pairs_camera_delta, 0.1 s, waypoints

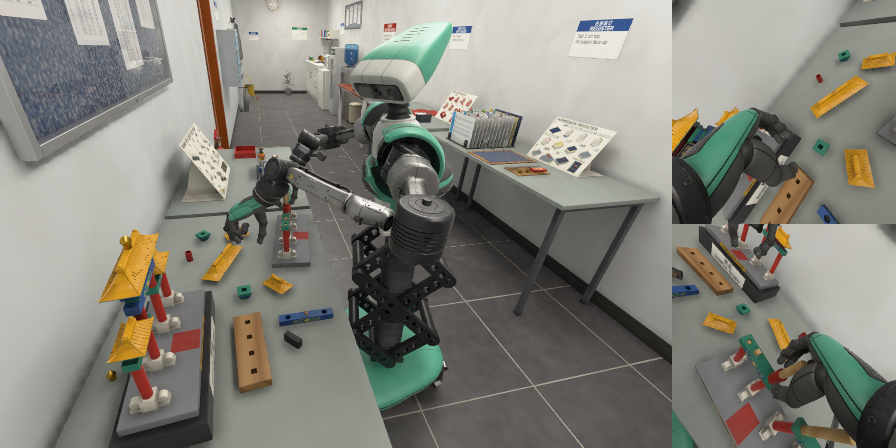R -169 -73 1090, -3 89 46, -81 24 -53, 30, tips 15 24 124, 23 70 125, 7 70 125, -10 40 65, -21 39 59. L -222 37 826, -3 87 49, 99 9 -10, 39, tips 15 -20 124, 24 -73 125, 7 -74 126, -10 -41 66, -21 -39 59. Base. Camera 672, 3 -87 -50

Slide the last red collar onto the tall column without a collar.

R: position x=+2 y=-54 z=-30 rotation rx=+0.5 ry=-0.3 rz=+0.4 grip=+3 thumb thumb_x=+0 thumb_y=-2 thumb_z=+0 index index_x=+0 index_y=+2 index_z=+0 middle middle_x=+0 middle_y=+2 middle_z=+0 ring ring_x=+0 ring_y=+0 ring_z=+1 little little_x=+0 little_y=+0 little_z=+0 | L: position x=-68 y=+0 z=+55 grip=+2 thumb thumb_x=+0 thumb_y=+1 thumb_z=+0 index index_x=+0 index_y=-1 index_z=+0 middle middle_x=+0 middle_y=-1 middle_z=+0 ring ring_x=+0 ring_y=+1 ring_z=-2 little little_x=+0 little_y=+0 little_z=+0 | base forward=+0 left=+0 turn_left=+0.0
